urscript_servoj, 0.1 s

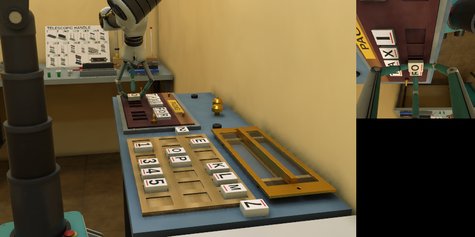R joints 44 36 -95 120 36 -59 -49, 357 62 43, 7 40 -91, -77 60 21, 40, tips 0 -29 199, 25 15 200, -18 10 198. Torso joints 525. Base. Camera 25 -1263 360, 34 90 -29, 94 -35 0
servoj([0.7598, 0.6281, -1.6647, 2.1016, 0.6275, -1.0323, -0.8524])
rq_move(197)
set_thumb([0.000, -0.029, 0.199])
set_index([0.025, 0.015, 0.200])
set_middle([-0.018, 0.010, 0.198])
set_torso([0.525])
set_base([0.000, 0.000, 0.0000])

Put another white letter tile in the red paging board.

servoj([0.7636, 0.6288, -1.6691, 2.0968, 0.6382, -1.0321, -0.8647])
rq_move(219)
set_thumb([0.000, -0.024, 0.198])
set_index([0.020, 0.009, 0.198])
set_base([0.000, 0.000, -0.0001])
